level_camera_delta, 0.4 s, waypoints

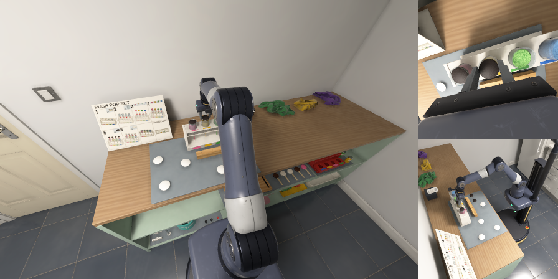R -24 522 705, -8 96 25, 95 1 30, 44. Base. Head -17 46. Camera 743, 0 72 70, 100 0 0

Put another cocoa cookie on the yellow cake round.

R500504500501500500517 B500500500
